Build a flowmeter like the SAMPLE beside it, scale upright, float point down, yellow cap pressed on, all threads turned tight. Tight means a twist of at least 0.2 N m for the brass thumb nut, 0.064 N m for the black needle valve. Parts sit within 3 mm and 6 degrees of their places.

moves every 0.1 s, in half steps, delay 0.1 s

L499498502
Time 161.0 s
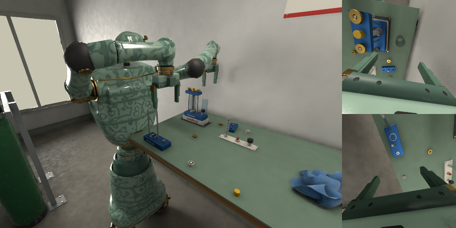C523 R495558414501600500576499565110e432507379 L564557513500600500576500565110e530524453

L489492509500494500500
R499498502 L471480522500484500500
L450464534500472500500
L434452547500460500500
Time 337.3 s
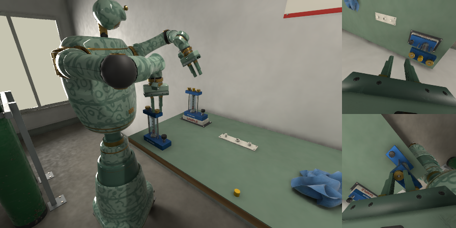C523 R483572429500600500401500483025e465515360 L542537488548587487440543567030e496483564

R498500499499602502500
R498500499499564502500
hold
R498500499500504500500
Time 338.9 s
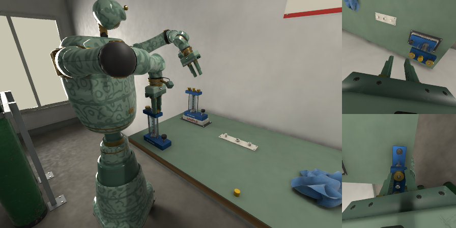C523 R483572429500600500463500407031e465507360 L542537488548587487440543567030e496483564

R498500499503392499500
R498500499502390501500
R500498500500390500500
R500498500500390500500
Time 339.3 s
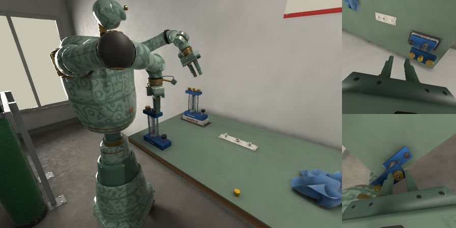C523 R483572429500600501545501411031e465502360 L542537488548587487440543567030e496483564

R500500500500390500500
R500500500500390500500
R501498498500390500500
R498498499502392501500
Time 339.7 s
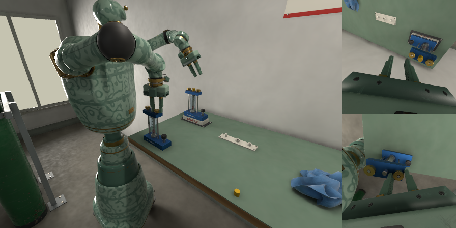C523 R483572429500600500597500475031e465497362 L542537488548587487440543567030e496483564

R500498500502392501500
R500500500500398500500
R500500500500436500500
R500500500500486500488
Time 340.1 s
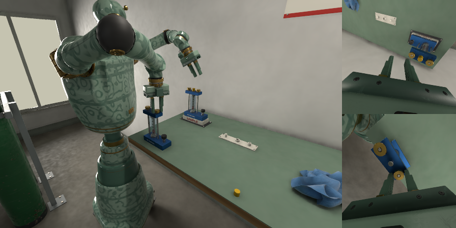C523 R483572429499600500587500549031e465492363 L542537488548587487440543567030e496483564

R500500500500544500500
R497500501500590500500
R497500501500610500500
R499500502500612500500e501516496
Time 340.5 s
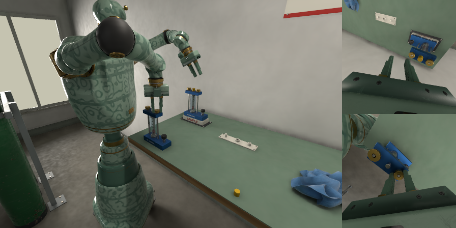C523 R483572429499600501600501509025e465494363 L542537488548587487440543567030e496483564

R499500502500610500490
R500500500498612499500
R500502500498612499500
R500502500498612499500
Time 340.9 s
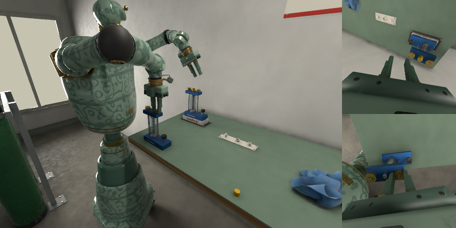C523 R483572429499600501572501430025e465498361 L542537488548587487440544567030e496483564

R502502501498612499500
R502502501498610499500
R503504499498610499500
R503504499500604500500
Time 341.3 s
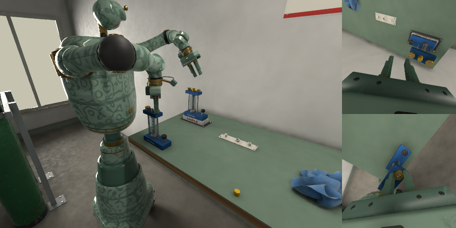C523 R482572429500600501495501400025e465504360 L542537488548587487440544567030e496483564

R503504499500566500500
hold
hold
R502504497498502499500
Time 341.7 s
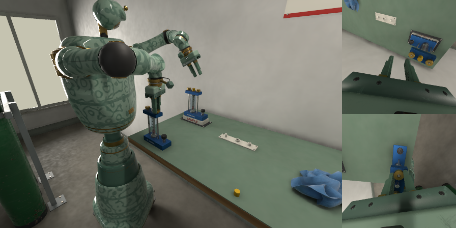C523 R482572429500600501458501409025e465507360 L542537488548587487440544567030e496483564

hold
hold
R503504499500544500500
R502504501500580500500
R500504500500560500500
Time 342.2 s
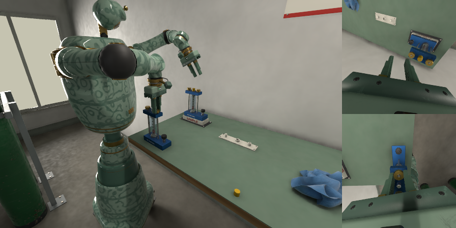C523 R483572430500600501439500421025e465508360 L542537488548587487440544567030e496483564

hold
hold
hold
R500502500500502500510
R500502500500502500506
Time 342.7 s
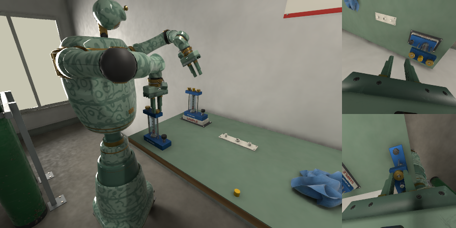C523 R483572429500600501426501432025e465510360 L542537488548587487440543567030e496483564

hold
hold
R498486499
R498464499
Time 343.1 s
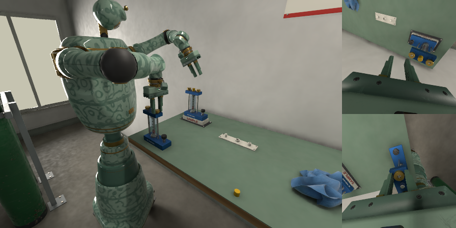C523 R483572429500600501426501433031e465511360 L542537488548587487440543567030e496483564

R495454504500490500500
R487462513500472500500
R478474522499452502503
R470482530499436502500
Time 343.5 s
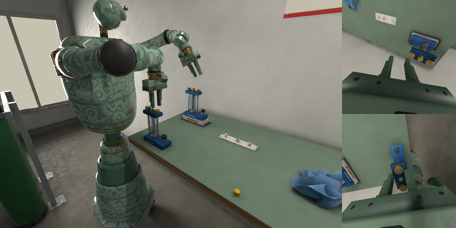C523 R482564431500600501433501426031e465505360 L542537488548587487440543567030e496483564

R464492536500426500500
R461504536500422500500
R466514533502432501500
R474522524502452501500
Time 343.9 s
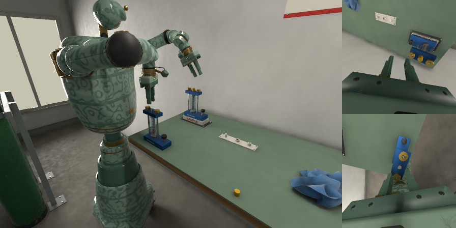C523 R474563438500600500481500402034e469501367 L542537488548587487439543567030e496483564

R483526515500472500503
R493524507500488500500
R499524502
R498524499
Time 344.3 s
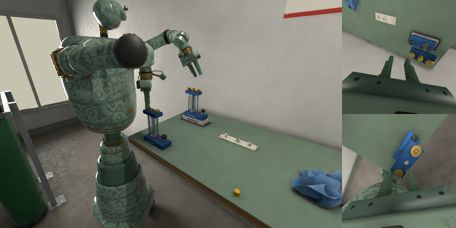C523 R470568442500600500506500400037e472503371 L542537488548587487440543567030e496483564

R498518499500502500482
R500508500
hold
hold
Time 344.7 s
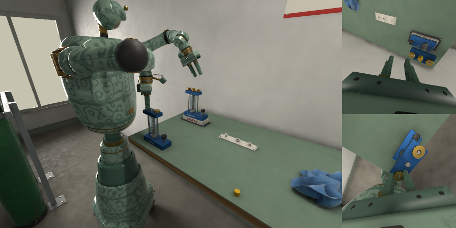C523 R470572442499600500506500400025e472506371 L542537488548587487440544567030e496483564

R501502498500526500500
R501502498500570500500
R501504498498600499490
R500504500498612499500
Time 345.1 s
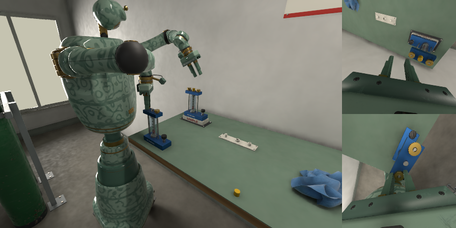C523 R470572442499600500482500402025e472508370 L542537488548587487440544567030e496483564

R500504500500588500500
R500504500500542500500
hold
hold
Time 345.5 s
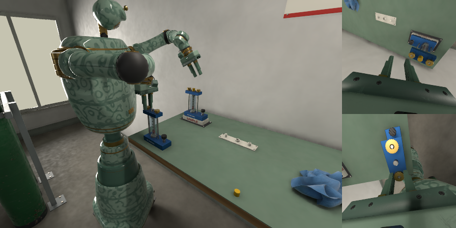C523 R470572442499600500431500428025e472513370 L542537488548587487440543567030e496483564

hold
hold
R500504500500548500500
R500504500500584500500
R500504500500560500500
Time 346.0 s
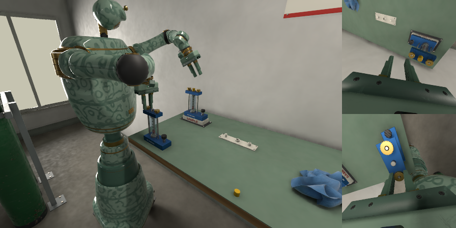C523 R470572442500600500416500445025e472514370 L542537488548587487440543567030e496483564

R501502498500524500500
hold
R500502500
R500502500500502500510
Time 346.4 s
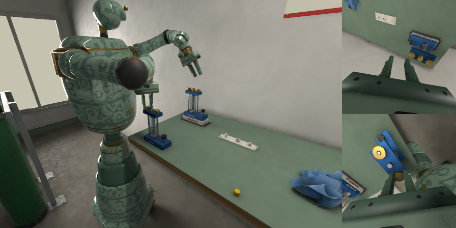C523 R470572441499600501408500461025e472517369 L542537488548587487440544567030e496483564

R500502500500502500506
hold
hold
R500494500
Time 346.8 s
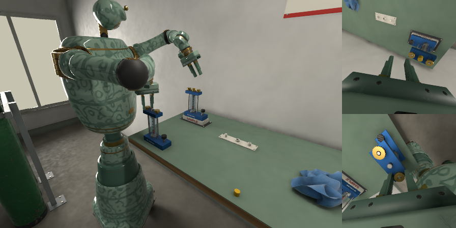C523 R470573441499600501408500461031e472518369 L542537488548587487440543567030e496483564

R500474500
R503456495
R520460477499508497500
R541476453499520494500
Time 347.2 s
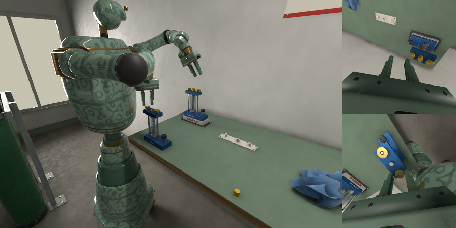C523 R472566440500600501407500462031e472514369 L542537488548587487440544567030e496483564

R564490427499538490500
R582502411502554487503e445494432
R587514407504562483500
R587524407505566482500
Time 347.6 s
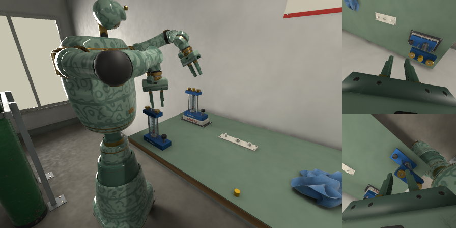C523 R487565424508600500400508494034e463512357 L542537488548587487440544567030e496483564

R585532406507566483500
R585538406508564481500
R586542408511564481500
R585544410513566480503
